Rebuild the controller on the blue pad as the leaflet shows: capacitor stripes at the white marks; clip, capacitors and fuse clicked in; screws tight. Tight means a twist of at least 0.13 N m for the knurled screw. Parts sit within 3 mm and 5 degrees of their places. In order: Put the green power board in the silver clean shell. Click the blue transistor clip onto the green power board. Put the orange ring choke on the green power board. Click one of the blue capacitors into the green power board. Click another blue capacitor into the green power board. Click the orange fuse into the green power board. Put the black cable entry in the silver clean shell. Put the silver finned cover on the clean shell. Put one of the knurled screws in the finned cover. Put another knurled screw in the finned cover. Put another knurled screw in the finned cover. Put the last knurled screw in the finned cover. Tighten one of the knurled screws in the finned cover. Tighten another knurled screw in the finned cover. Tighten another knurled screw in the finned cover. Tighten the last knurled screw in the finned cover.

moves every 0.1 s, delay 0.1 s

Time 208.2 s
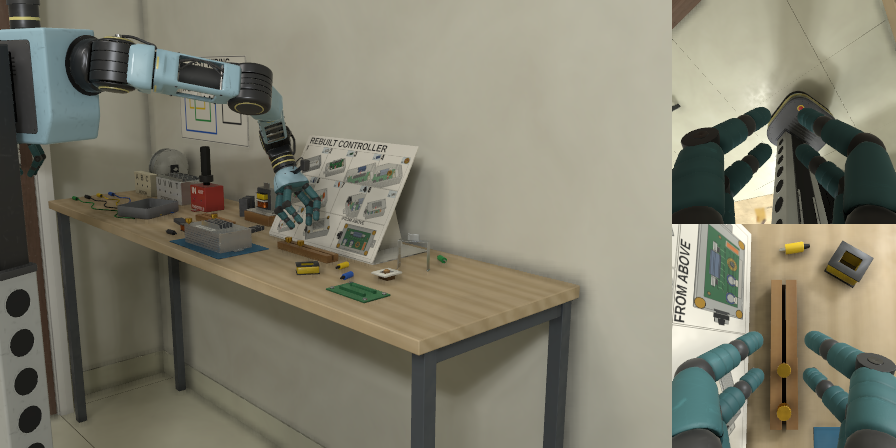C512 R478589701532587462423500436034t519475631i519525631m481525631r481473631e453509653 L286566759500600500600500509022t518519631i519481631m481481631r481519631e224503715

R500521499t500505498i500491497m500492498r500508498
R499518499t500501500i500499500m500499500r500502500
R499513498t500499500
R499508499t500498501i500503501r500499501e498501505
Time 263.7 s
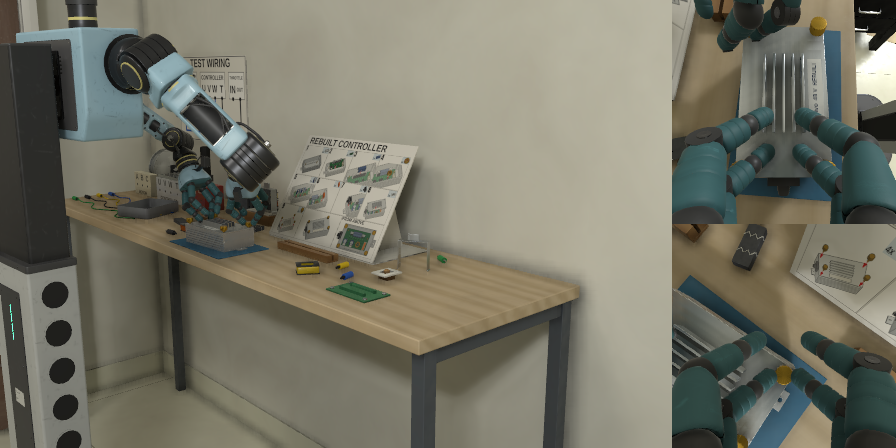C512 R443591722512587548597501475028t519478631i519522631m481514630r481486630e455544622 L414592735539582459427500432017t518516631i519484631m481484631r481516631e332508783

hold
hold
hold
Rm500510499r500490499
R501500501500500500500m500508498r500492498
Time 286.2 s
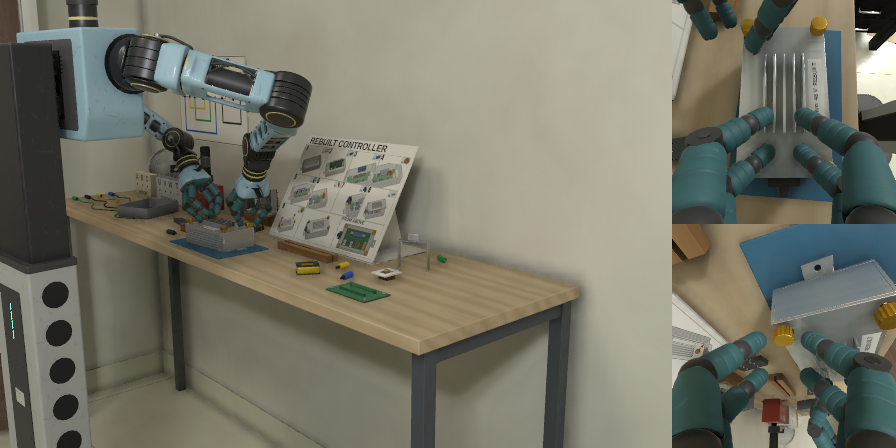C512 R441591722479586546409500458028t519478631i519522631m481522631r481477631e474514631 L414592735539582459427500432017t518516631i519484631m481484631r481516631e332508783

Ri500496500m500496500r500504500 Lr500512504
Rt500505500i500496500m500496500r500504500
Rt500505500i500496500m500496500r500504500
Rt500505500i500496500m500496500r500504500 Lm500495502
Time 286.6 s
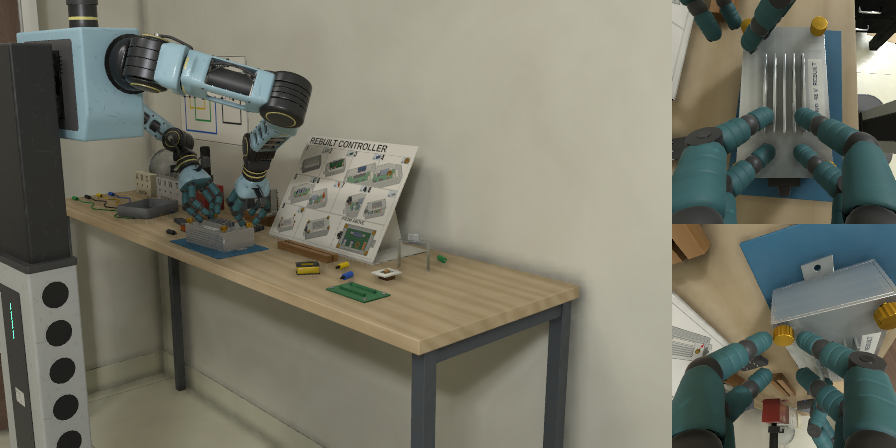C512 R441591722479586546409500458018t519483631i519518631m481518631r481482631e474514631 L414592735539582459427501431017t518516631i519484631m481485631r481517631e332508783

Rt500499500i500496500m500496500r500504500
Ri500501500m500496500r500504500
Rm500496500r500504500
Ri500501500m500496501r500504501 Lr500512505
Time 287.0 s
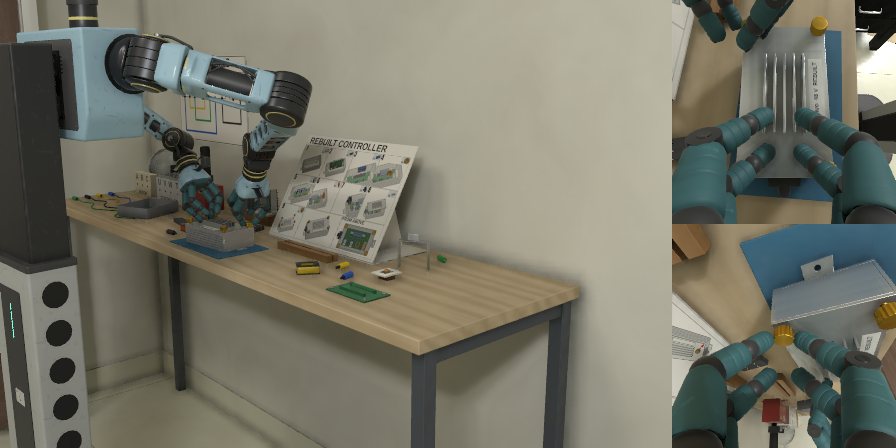C512 R441591722479586546409500458016t519484632i519516631m481514631r481486631e474513631 L414592735539582459427501431017t518516631i519484631m481485631r481517631e332508783

Rm500496500r500504500
Rm500496500r500505500
Rm500495500r500506500 Lm500495502r500512504
Rm500495500r500505500
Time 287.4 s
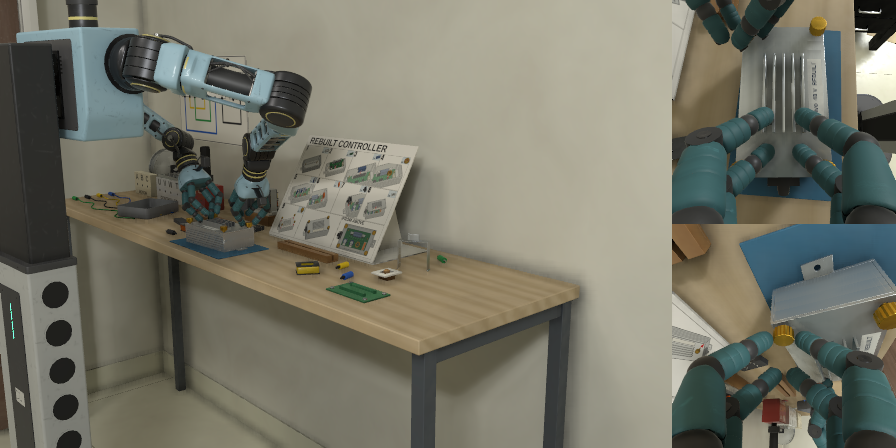C512 R441591722479586546409500458018t519483631i519517631m481509631r481491631e474514631 L414592735539582459427500432017t518516631i519484631m481484631r481516631e332508783

Rt500507498i500490497m500492497r500508497
Rt500519491i500472486m500475484r500525484
Rt500529484i500460473m500463470r500537469 Lr500513504
Rt500530481i500458468m500461465r500539464
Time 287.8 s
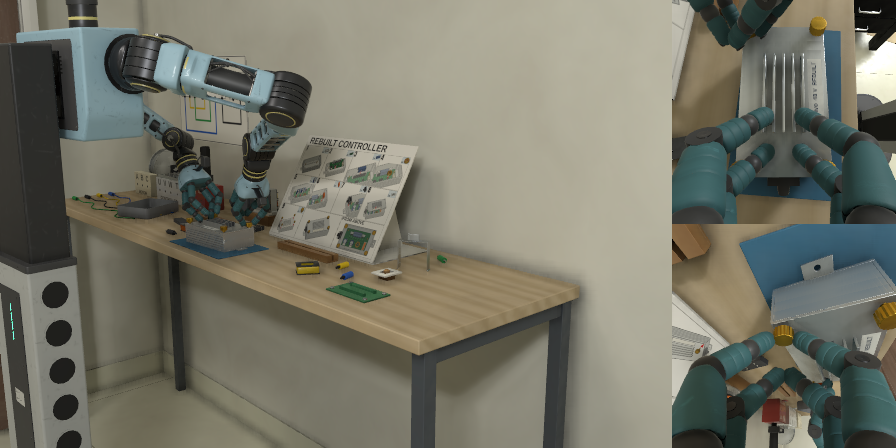C512 R441591723479586546409500458013t519486631i519514631m481506631r481495631e474514631 L414592735539582459427500432017t518516631i519484631m481484631r481516631e332508783

Rt500529482m500462466r500538465 Lm500495501
R500500500500503500500t500528483r500538466
R500500500500508500500
R501501500499523500500
R502501500499537500500
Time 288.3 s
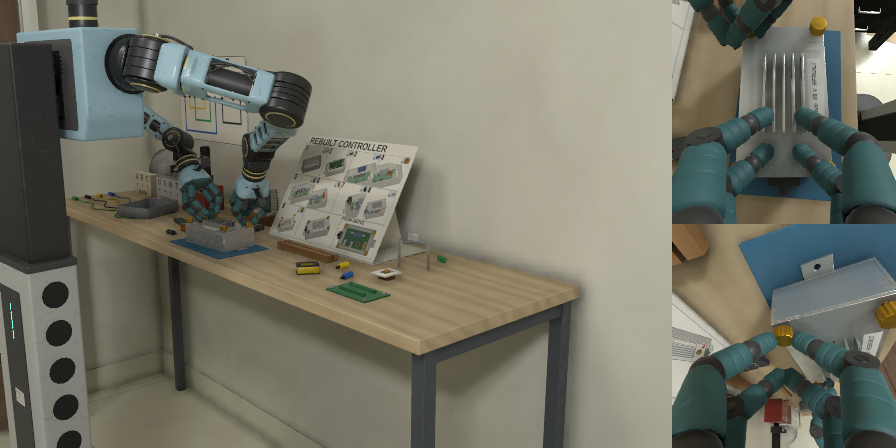C512 R441592723480586546408500461011t519487630i519514630m481505630r481496630e474514630 L414592735539582459427500432017t518516631i519484631m481483631r481516631e332508783

R503500500500549500500 Lm500496501r500513503
R504500499501556500500
R505500499501559500500e488529514
R504500499501558500500
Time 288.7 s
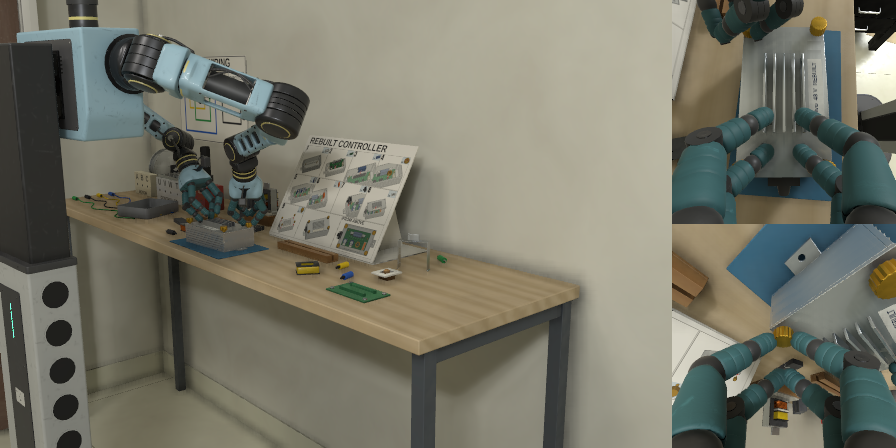C512 R443592723503587549400500507010t518487630i519513630m481505630r481496630e471520630 L414592735539582458427500432017t518516631i519484631m481483631r481516631e332508783

R504500498501552499500
R503500498501543499500 Lm500497502
R502500498500529499500
hold
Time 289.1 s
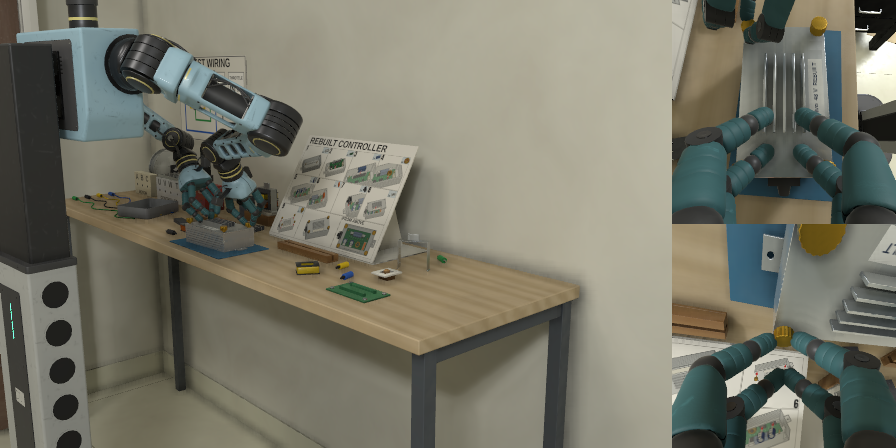C512 R445592722531587539422500562010t518487630i519513630m481505630r481496630e467529637 L414592735539582459427500432017t518516631i519484631m481483631r481516631e332508783

Lm500496501r500512504
R500500500500502500500
hold
hold
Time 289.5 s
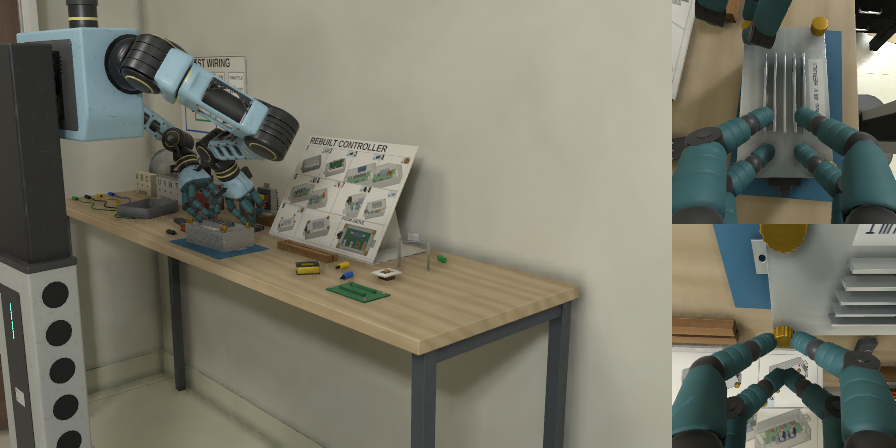C512 R445592722536587535430500572010t518487630i519513630m481505630r481496630e466531639 L414592735540582459427501431017t518516631i519484631m481484631r481516631e332508783

R501500499500508500500 Lr500512504
R501500499500515500500
R501500499500514500500
Lm500497501
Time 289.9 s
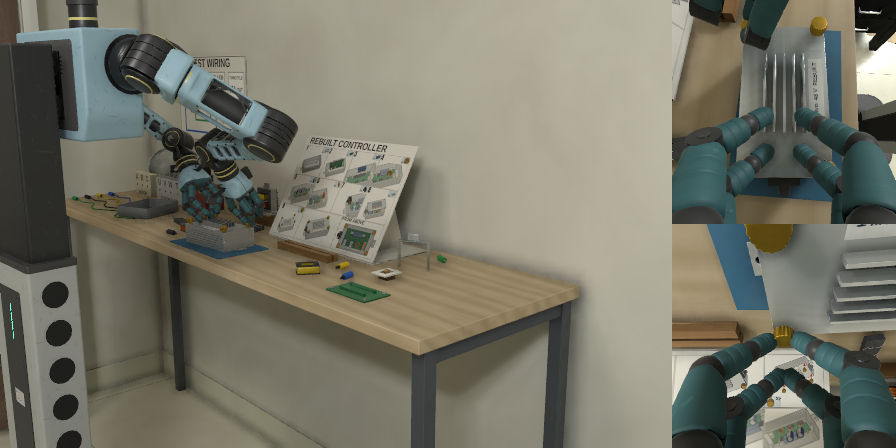C512 R445592722539587531437499578010t518487630i519513630m481505630r481496630e465532640 L414592735539582459427501432017t518516631i519484631m481483631r481516631e332508783

hold
hold
hold
R500500499500509500500
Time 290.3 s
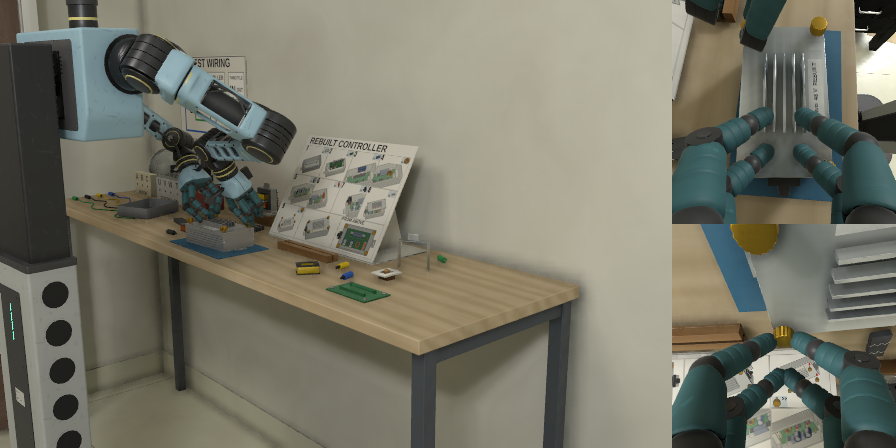C512 R445592721540587530441499581010t518487630i519513630m481505630r481496630e464533641 L414592735539582459427500432017t518516631i519484631m481483631r481516631e332508783

R501500499500515500500
R501500499500515500500 Lm500498502
hold
Lr500511504
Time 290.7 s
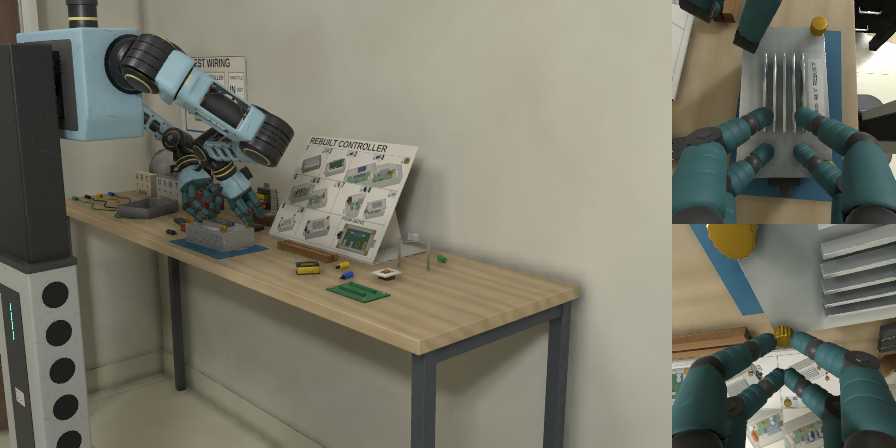C512 R445592721543587525450499587010t518487630i519513630m481505630r481496630e462535643 L414592735539582459427500432017t518516631i519484631m481484631r481516631e332508783

Lr500511504
Ri499459469 Lm500497501
Ri499459469
R500500499499504500500i499459469
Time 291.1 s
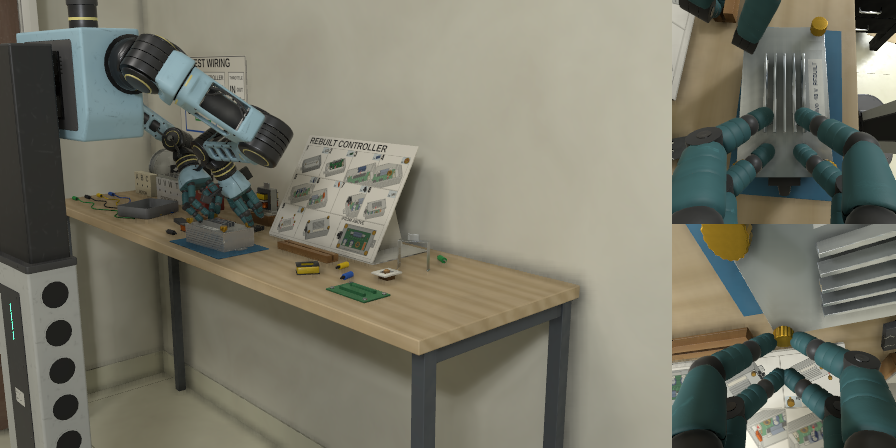C512 R446592721544587524453499588010t518487630i519513630m481505630r481496630e462535644 L414592735540582459427501431017t518516631i519484631m481484632r481516631e332508783

R501500499499512500500i499459469
R501500499500515500500i498459469
Ri498459469
R500500499500506499500i498459469
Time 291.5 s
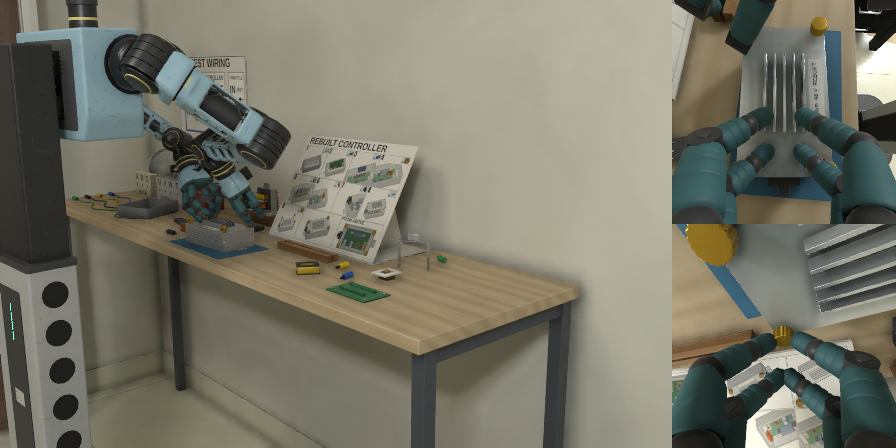C512 R446592721546587519463500593010t517487630i519513630m481505630r481496630e461536646 L414592735540582459427501431017t518516631i519484631m481484632r481516631e332508783

Ri498459469 Lm500498500r500511503
Ri498459469
Ri498459469
R500500499500502500500t502528483i498459469
R501500499500508500500i498459469
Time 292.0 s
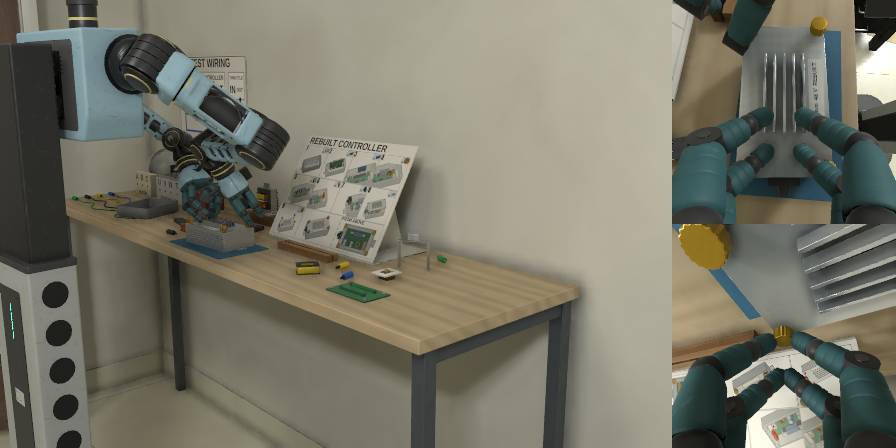C512 R446592721547586517466500594010t517487630i519513630m481505630r481496630e460537647 L414592735539582459427500432017t518516631i519484631m481483631r481516631e332508783

R501500499500514500500i498459469 Lr500510504
R500500499500514500500i498459469
R500500499i498459469
Ri498459469
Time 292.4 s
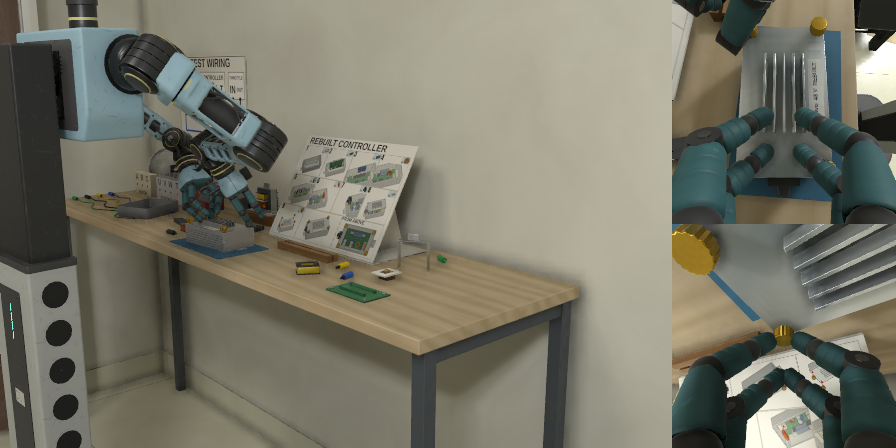C512 R446592720549586512476500597010t518487630i519513630m481505630r481496630e458538648 L414592735539582458427500432017t518516631i519484631m481483631r481516631e332508783

Ri498459469 Lm500499501
Ri498459469
Ri498459469
Rt500515493i499476488m500478486r500522486
Rt500501500i500501500m500501500r500501500
Rt500498500i500502500m500502500r500498500
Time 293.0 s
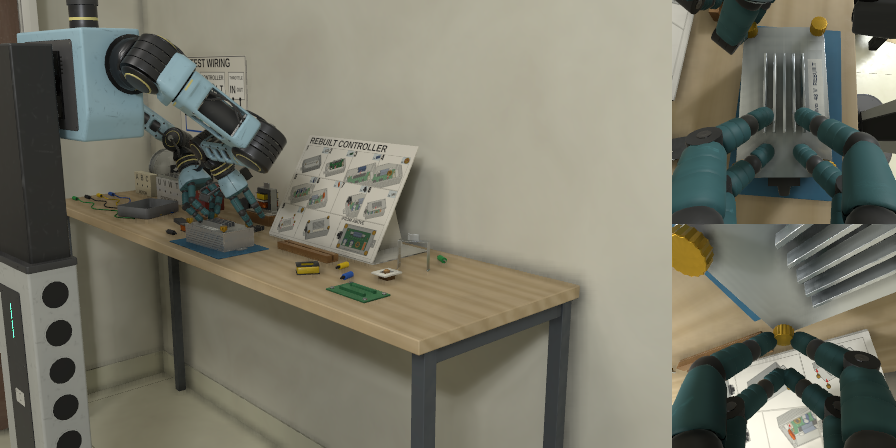C512 R446592720549586511480500598011t519487630i519513630m481505630r481496630e458538649 L414592735539582459427500432017t518516631i519484631m481484631r481516631e332508783

Rt500496500i500504500m500504500r500496500 Lm500499501
Rt500492500i500507500m500512500r500487500
Rt500491500i500508500m500513500r500486500
Rt500496500i500505500
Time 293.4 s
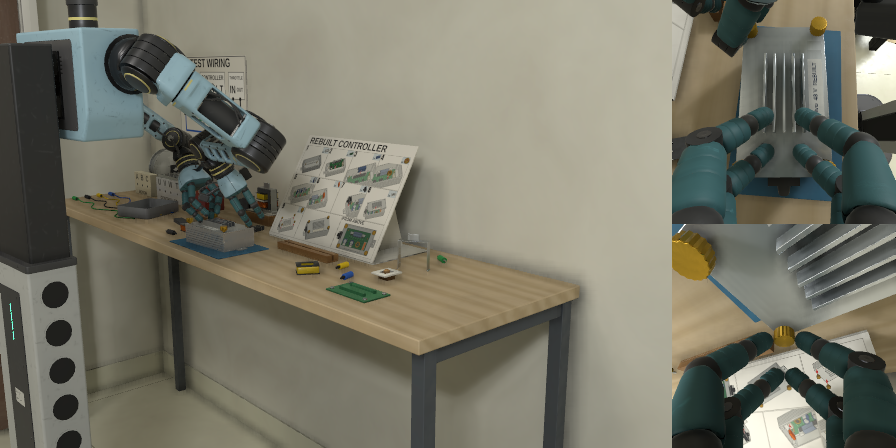C512 R446592720549586510480500598020t518482630i519518630m481510631r481491631e458539649 L414592735539582459427500432017t518516631i519484631m481483631r481516631e332508783

Rt500500501i500501500
Lm500499500
Lm500499500
Rr500499500 Lm500500501
Lm500501500
hold
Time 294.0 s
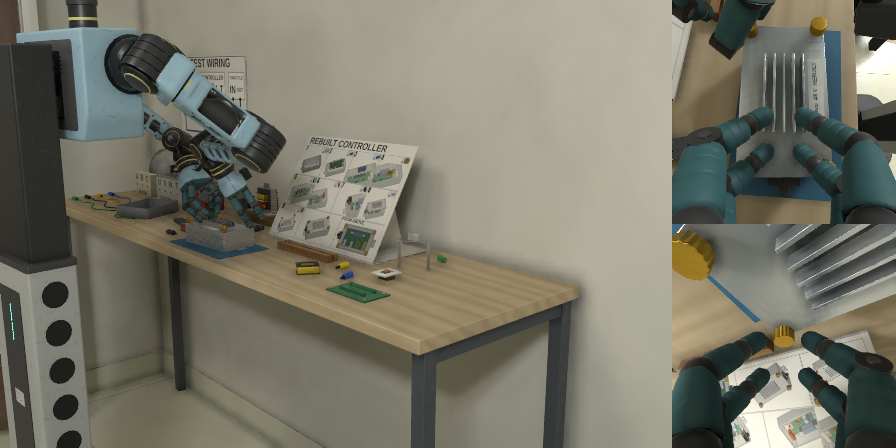C512 R446592720549586510480500598028t518478631i519522631m481521631r481479631e458538649 L414592735539582459427500432017t518516631i519484631m481484631r481516631e332508783

Lr500510503
R500499500
R500497500e503496502
R501492500499499500500
R502483501498496500500
R503473502495491499500
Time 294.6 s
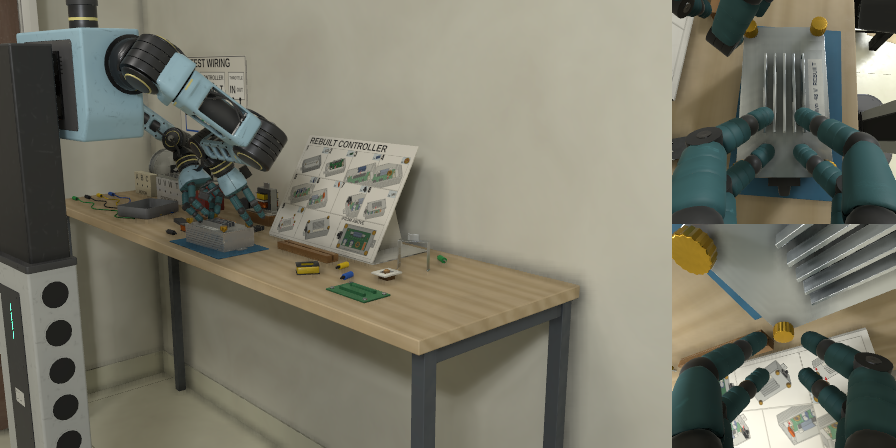C512 R446591720549586510479500598028t518478631i519522631m481521631r481479631e458538649 L414592735539582459427500432017t518516631i519484631m481484631r481516631e332508783

R505462505489480498500
R508454507482469496500
R510450510477459495500
R511450510474453494500
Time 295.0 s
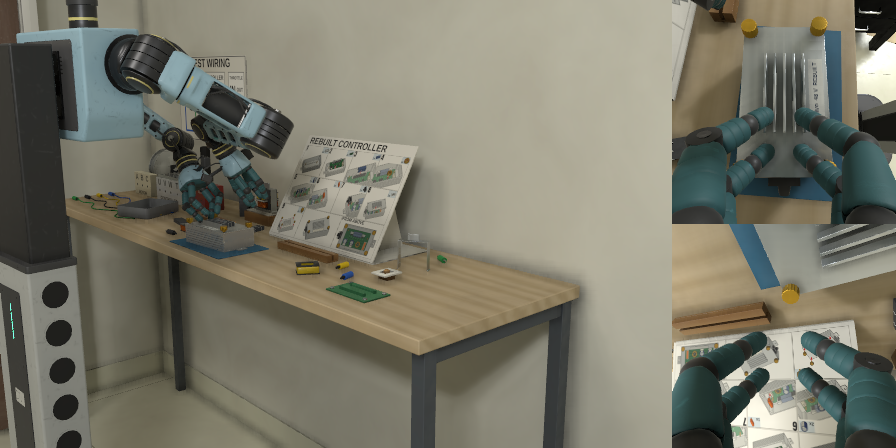C512 R448577722549587511456514589027t518478631i519522631m481521631r481479631e462532651 L414592735539582459427500432017t518516631i519484631m481484631r481516631e332508783

R507457506472451494500
R502466501471450493500
R494479494471449493500
R488490488471448493500 Lr500509503
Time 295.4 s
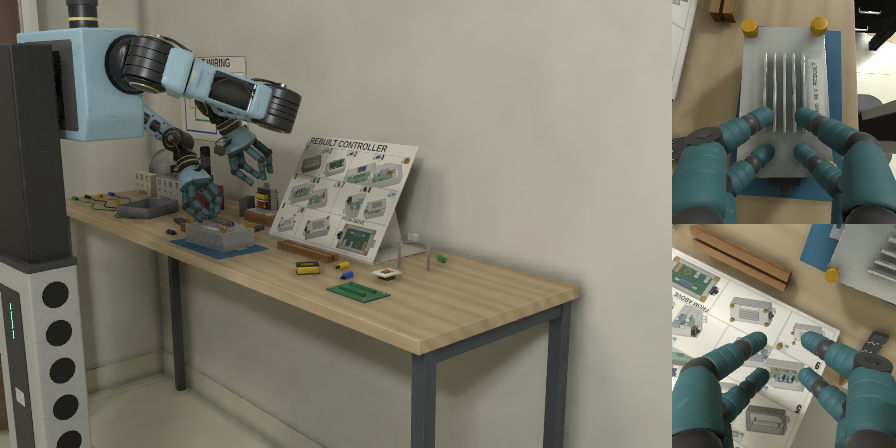C512 R450564724549587511419540543027t518478631i519522631m481521631r481479631e467519655 L414592735539582459427500432017t518516631i519484631m481484631r481517631e332508783

R485500485472449493500
R484507483472449493500
R484516483471449493500e503484503
R484522483471449493500e500489505
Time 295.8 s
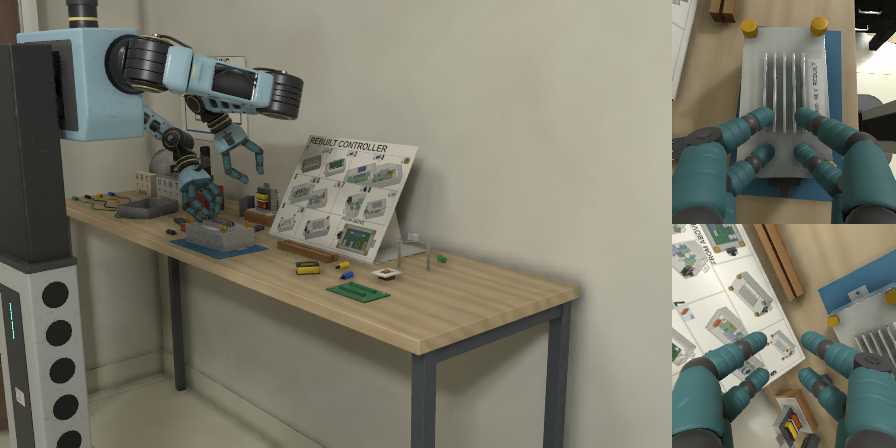C512 R445564719549586512417550477027t518478631i519522631m481521631r481478631e469513656 L414592735539582459427501432017t518516631i519484631m481484631r481517631e332508783

R483528484471449493500e500491506
R483530484471449493500
R484531484471449493500 Lr500508504
R484531484472449494500
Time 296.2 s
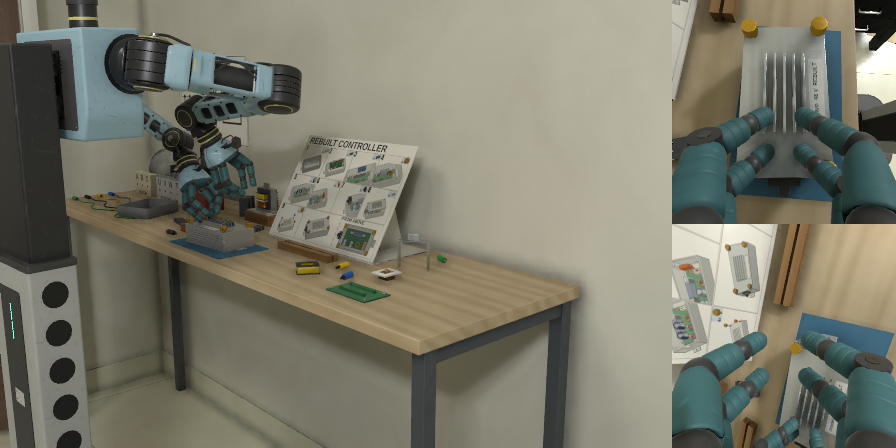C512 R439573713549586512453538421027t518478631i519522631m481521631r481478631e469509658 L414592735539582459427501432017t518516631i519484631m481484631r481517631e332508783

R484531484472450494500
R485529485474453494500
R488523488479463495500
R492516491485473497500
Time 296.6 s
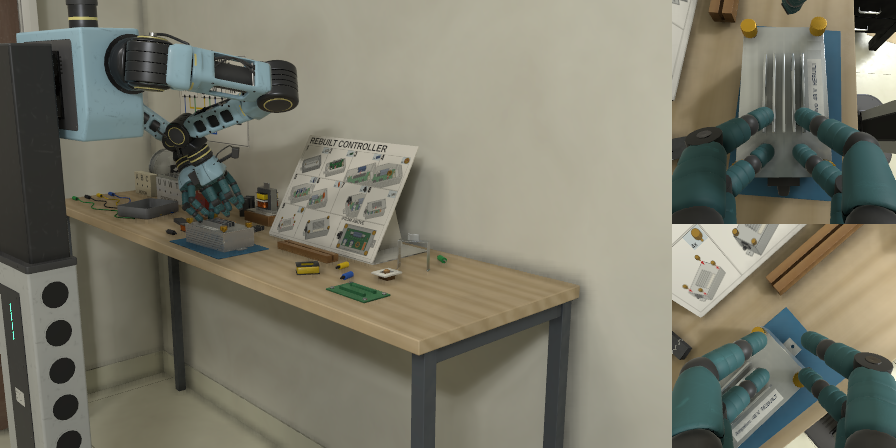C512 R434582709549586513501514401027t518478631i519522631m481521631r481478631e467508662 L414592735539582459427500432017t518516631i519484631m481483631r481516631e332508783

R495509495491485498500 Lr500509503
R498504497496493499500
hold
Lm500501500
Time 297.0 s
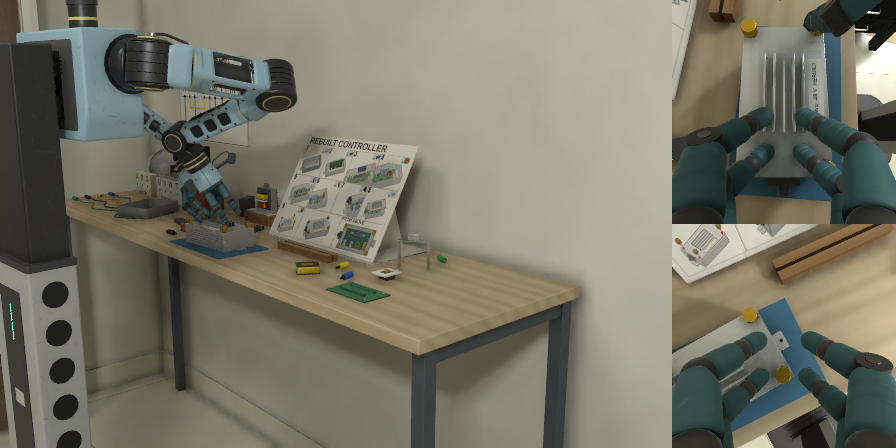C512 R432586707549586513525500403027t518478631i519522631m481521631r481478631e466507665 L414592735539582458427500432017t518516631i519484631m481484631r481516631e332508783

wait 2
R500503501
R499506501
R499510501
R499511500
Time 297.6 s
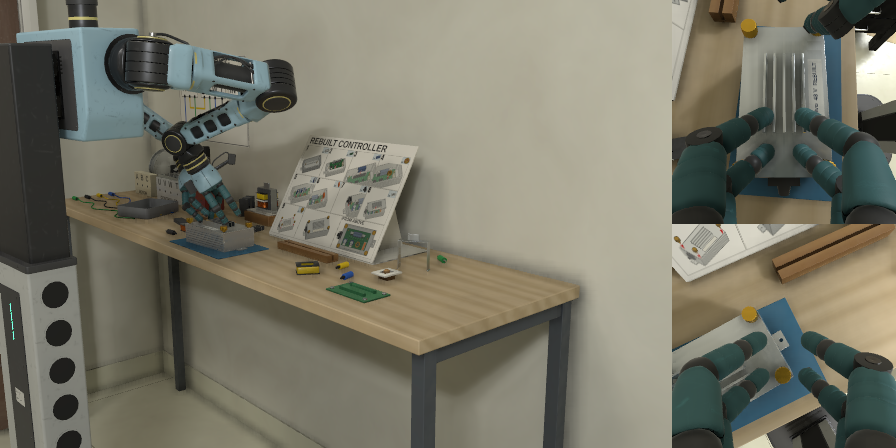C512 R432587707549586513525500403027t518478631i519522631m481521631r481478631e466508665 L414592735539582459427500432017t518516631i519484631m481484631r481516631e332508783

R499511500 Lm500502500
R500509500
R500506500
hold
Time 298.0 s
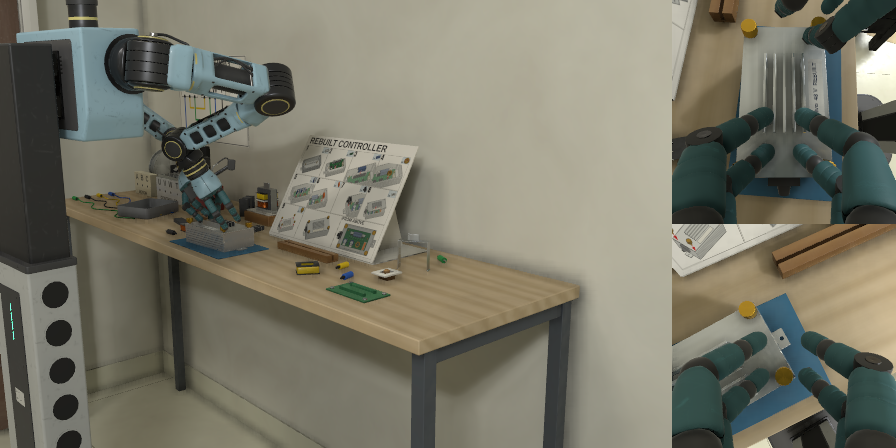C512 R432590707549586513525500403027t518478631i519522631m481521631r481478631e465510666 L414592735539582459427500432017t518516631i519484631m481484631r481516631e332508783

hold
hold
Rm500491501r500508501
Rm500483494r500517494
Rm500483494r500517494 Lr500508503
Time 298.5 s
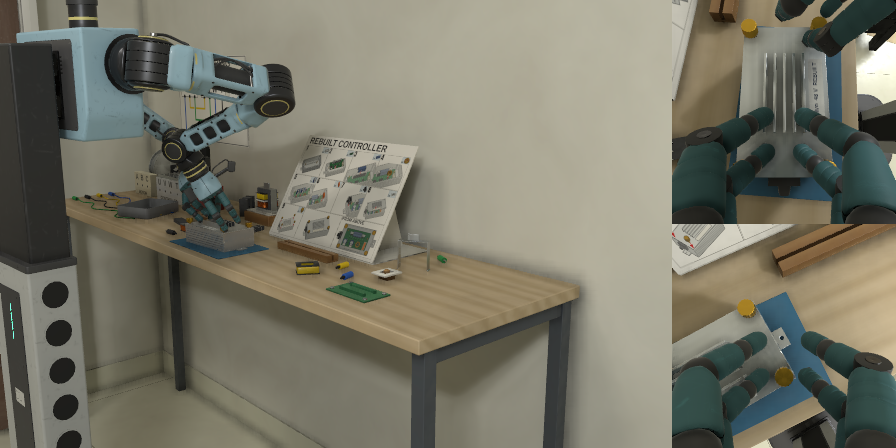C512 R432591707549587513525500403027t518478631i519522631m481521631r481479631e465510666 L414592735539582459427500432017t518516631i519484631m481484631r481516631e332508783

Rm500483493r500517493
Rm500483493r500517493
hold
Lm500501500
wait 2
R500500499500511500500
R500500498500525501500
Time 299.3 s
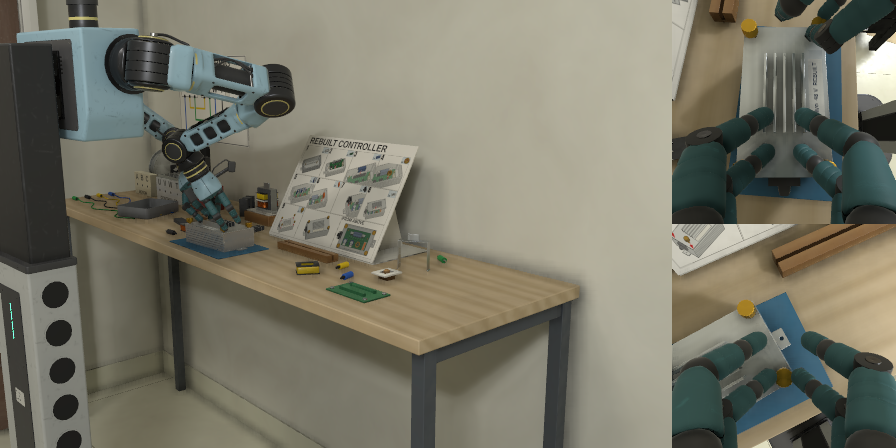C512 R432591707549586513525500403027t518478631i519522631m481514630r481486630e465510666 L414592735539582459427500432017t518516631i519484631m481484631r481516631e332508783

R499500496500544501500 Lr500507503
R499500495500559500500
R498500495500569500500e487516510
R497500495499573500500e490504512 Lm500501499
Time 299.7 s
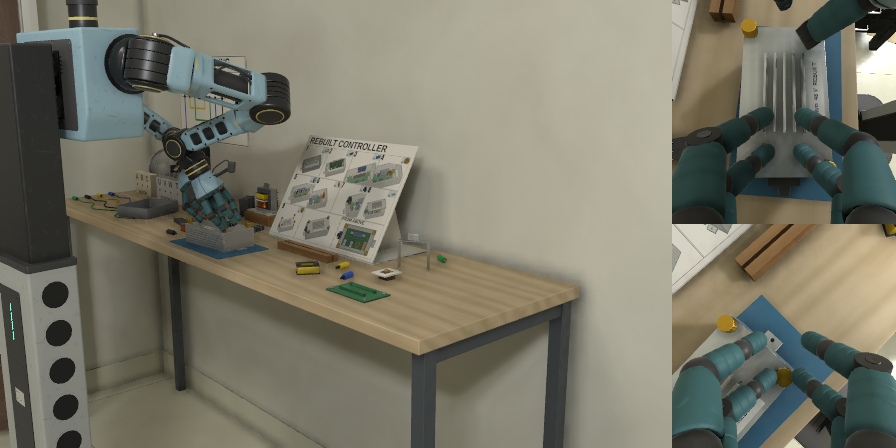C512 R432591706549587497493500400027t518478631i519522631m481514630r481486630e462516667 L414592735539582459427500432017t518516631i519484631m481484631r481516631e332508783

R496500496500574500500e495502506
R495499497500574500500e500508495
R495500498500574500500e504513486
R495500499499574500500e508514478 Lm500499501
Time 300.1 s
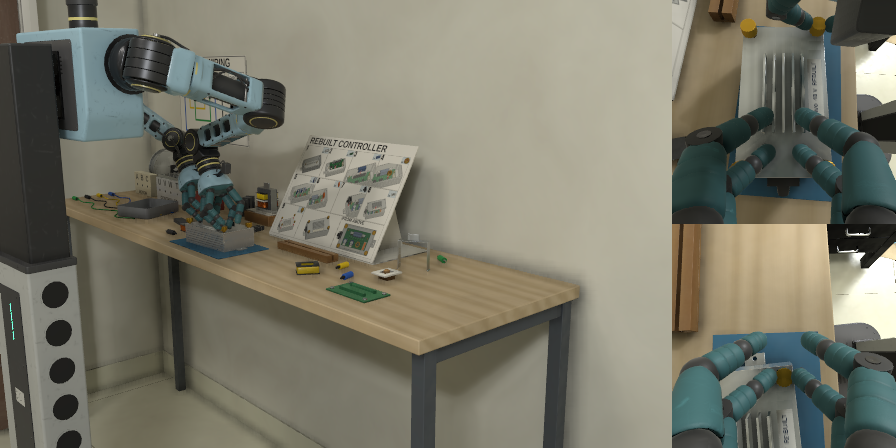C512 R430591703526587458415500447027t518478631i519522631m481514630r481486630e460518669 L414592735539582458427500432017t518516631i519484631m481485630r481516631e332508783

R495500500499575500500e512512472
R495500501500575500500
R495500502500575500500 Lr500509504
R496500503500574500500 Lm500498501
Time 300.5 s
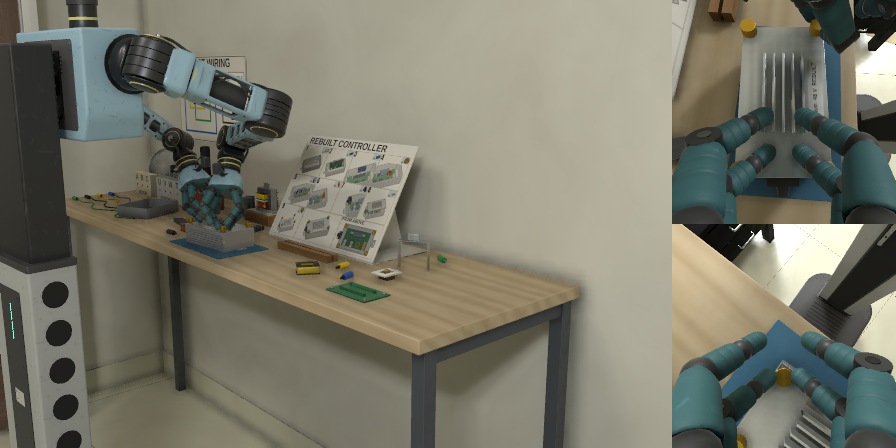C512 R428591702490587451402500520027t518478631i519522631m481514630r481486630e463523661 L414592735539582458427500432017t518516631i519484631m481485631r481515631e332508783

R497500504500574501500
R498500505500574501500
R500500505500575501500
R501500505500575500500 Lm500497501
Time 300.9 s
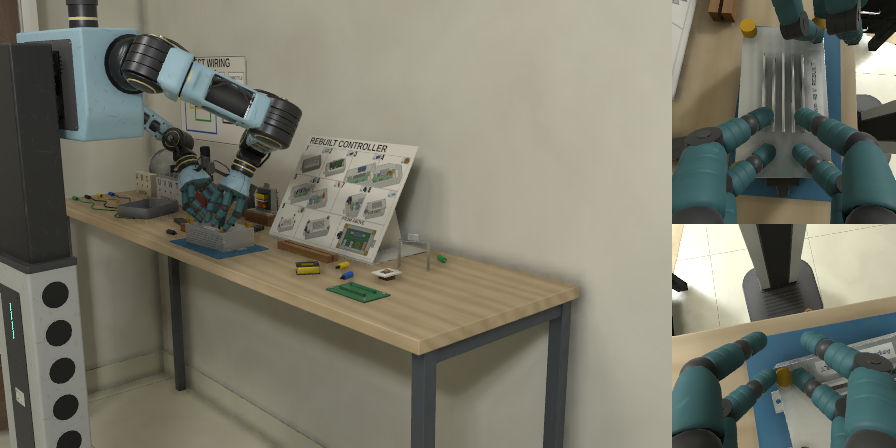C512 R425591705455587480460500592027t518478631i519522631m481514630r481486630e468526643 L414592735539582458427500432017t518516631i519484631m481485631r481515631e331508783

R502500505500575500500
R503500504501575500500 Lr500510504
R504500504501575501500
R504500503502574501500 Lm500497501
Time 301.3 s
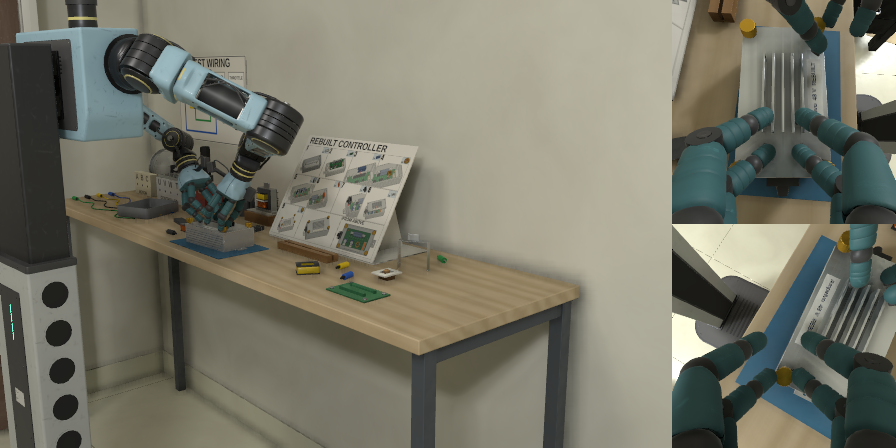C512 R425591707454587516534501594027t518478631i519522631m481514630r481486630e468527624 L414592735539582458427500431017t518516631i519484631m481485631r481515631e332508783

R504499502502574501500
R504499501502572500500 Lr500511504
R504499501502563500500
R504499500502550499500
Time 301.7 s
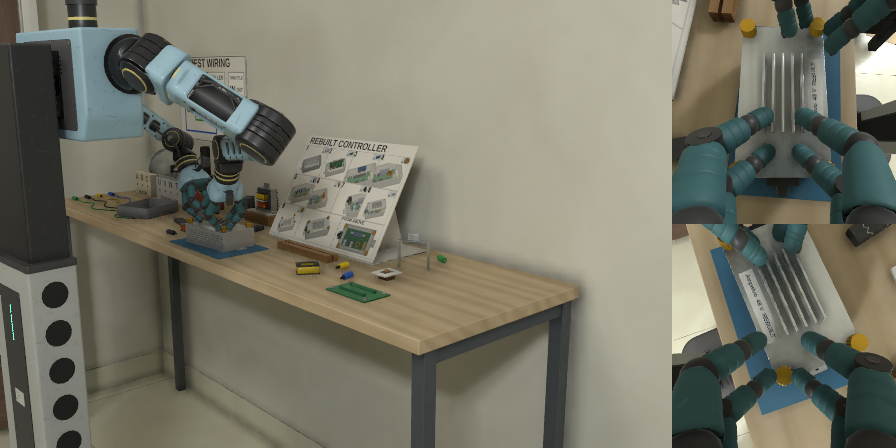C512 R427591709482587545593501536027t518478631i519522631m481514630r481486630e464531614 L414592735539582458427500432017t518516631i519484631m481485631r481515631e332508783

R502499500502531499500 Lm500496502r500511504
R501499500
Lr500512504
hold
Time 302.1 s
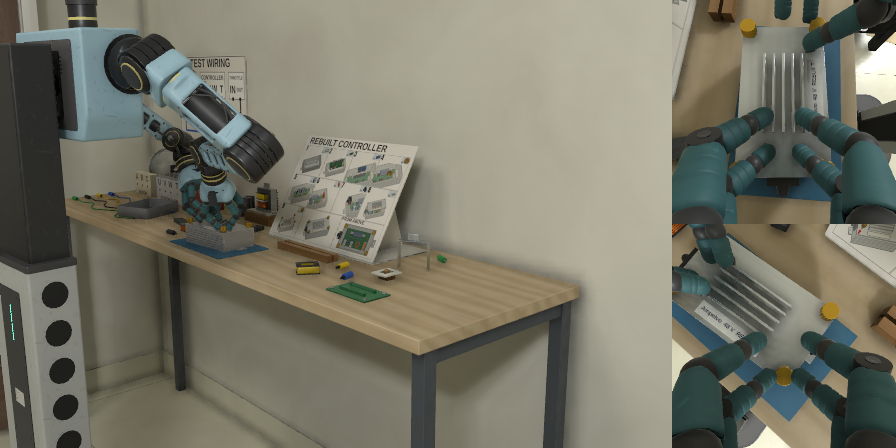C512 R429591709508587549599501483027t518478631i519522631m481514630r481486630e459538614 L414592735539582458427500432017t518516631i519484631m481485631r481515631e332508783

hold
R500499500500500500500 Lm500495501
Rm500510499r500490499
Rm500508498r500492498
Lr500512503
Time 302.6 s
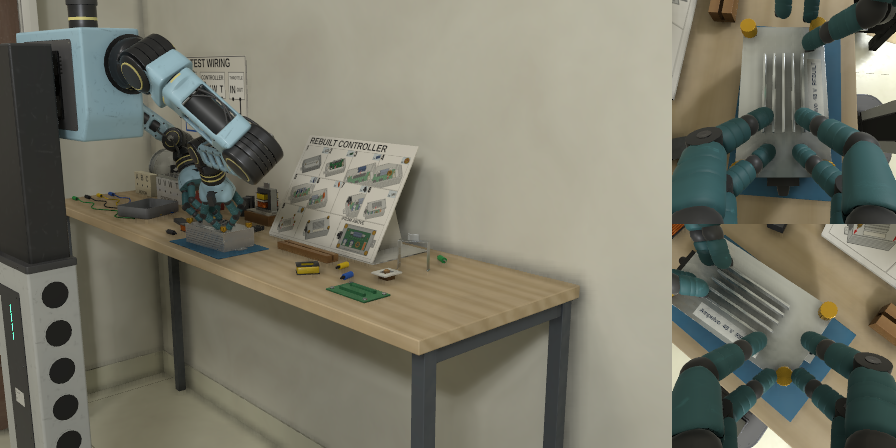C512 R429591709509587549598500481027t518478631i519522631m481515630r481485630e458539614 L414592735539582459427500432017t518516631i519484631m481484631r481515631e332508783

Rm500508500r500493500
Rm500503502r500497502
Rm500501502r500499502
Rr500501502 Lm500495502r500512504
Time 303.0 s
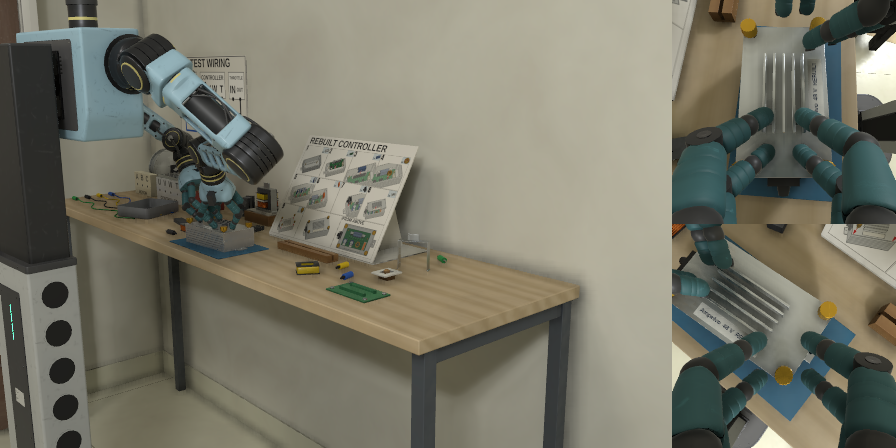C512 R429591709509587549598500481027t518478631i519522631m481523629r481477629e458539614 L414592735539582459427500432017t518516631i519484631m481484631r481516631e332508783

hold
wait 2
R499500500500488500500
R498499500500475500500e514481497
R497499499500456500500
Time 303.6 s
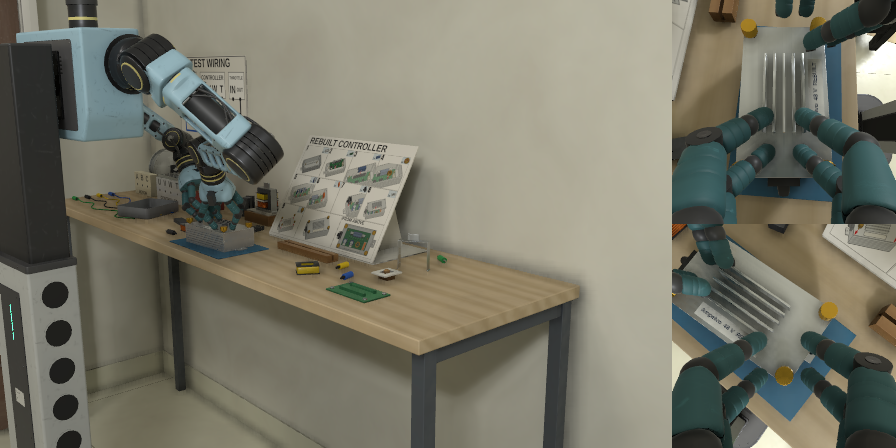C512 R429591709508587550599500484027t518478631i519522631m481523631r481477631e459538614 L414592735539582459427501431017t518516631i519484631m481484631r481516631e332508783

R496499499500441500500 Lm500494502
R496498498500431500500
R497497498500427501500
R498497498500426502500
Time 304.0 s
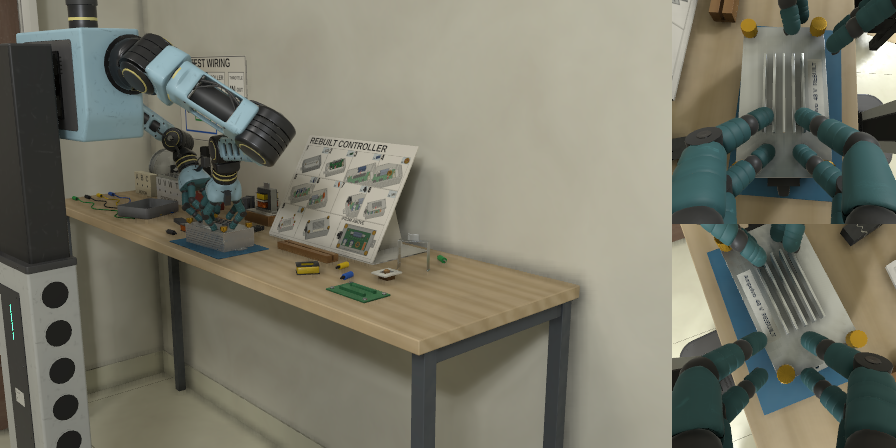C512 R427591708480587544591499542027t518478631i519522631m481523631r481477631e465529614 L414592735539582459427501431017t518516631i519484631m481484631r481516631e332508783

R497498498500425502500
R497498497500424502500
R498498496500424502500
R499498495500424502500 Lr500512505
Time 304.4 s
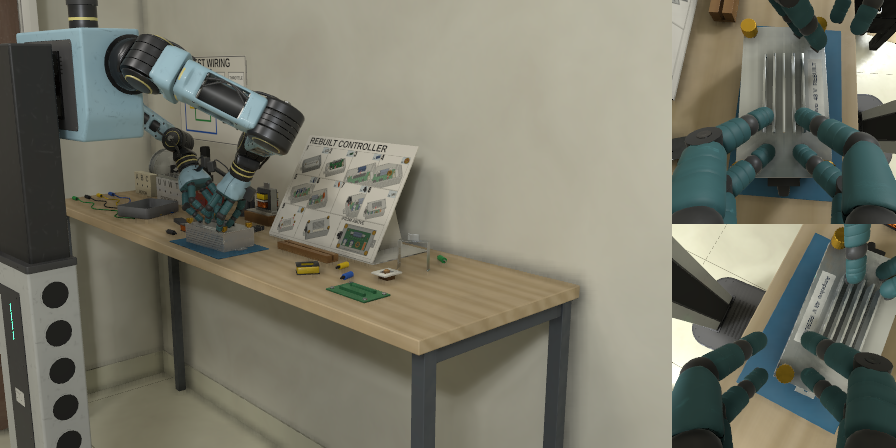C512 R426591707456588519539500592027t518478631i519522631m481523631r481477631e469526627 L414592735539582459427501431017t518516631i519484631m481484631r481516631e332508783

R500498495499424501500e492496563
R501499495499424501500e488493563
R503499496499425500500e485491559 Lm500494502
R505499497499425499500e483491553 Lr500513504
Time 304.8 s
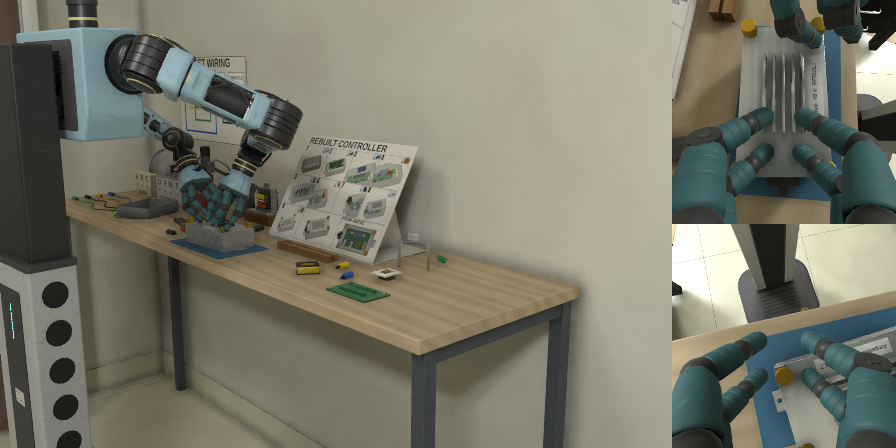C512 R426591704458587474445499584027t518478631i519522631m481523631r481477631e467526646 L414592735539582459427500432017t518516631i519484631m481483631r481516631e332508783

R505499498499425499500e483489547
R506499499499424499500e484488540
R506499500499424499500e487486533 Lm500496502
R506499501500424499500e490485526
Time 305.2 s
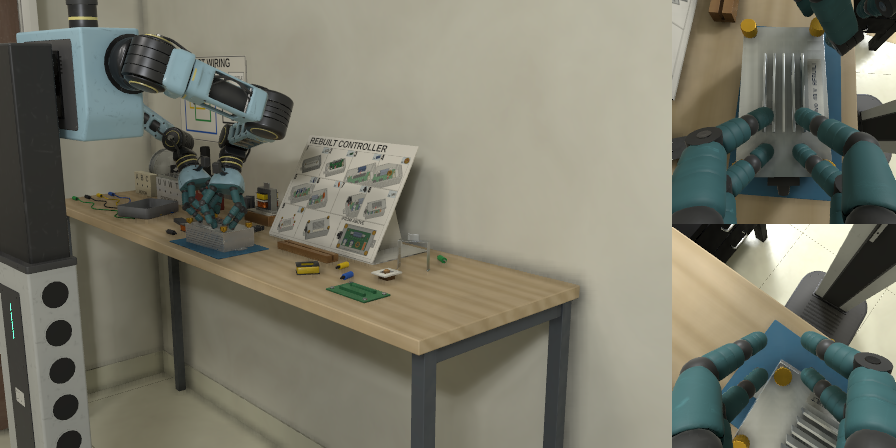C512 R428591703492587451401499513027t518478631i519522631m481523631r481477631e462522662 L414592735539582459427500432017t518516631i519484631m481483632r481516632e332508783

R506500502500425499500e494483520 Lm500496501r500513503
R505500503500425498500e498480514
R504500504500425498500
R502500505500425499500 Lm500496501
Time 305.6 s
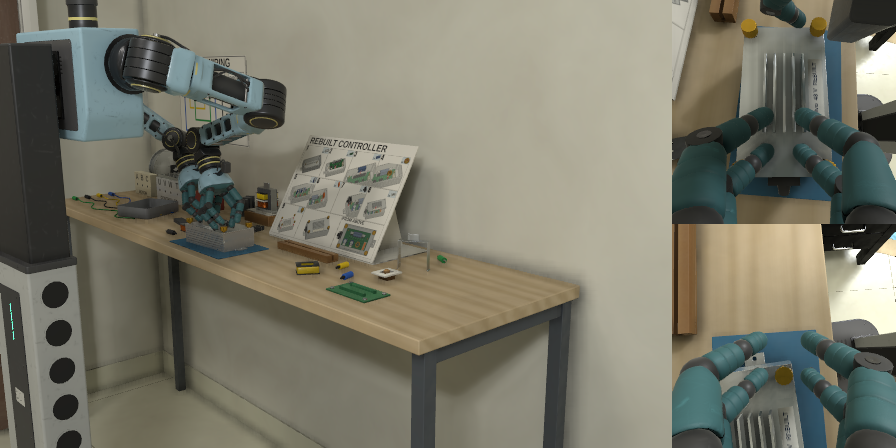C512 R431591703533587464426500433027t518478631i519522631m481523631r481477631e460517669 L414592735539582459427500432017t518516631i519484631m481483631r481516631e332508783

R501501505499428499500
R501502504499438500500
R500502503500452500500
R500501501500470500500
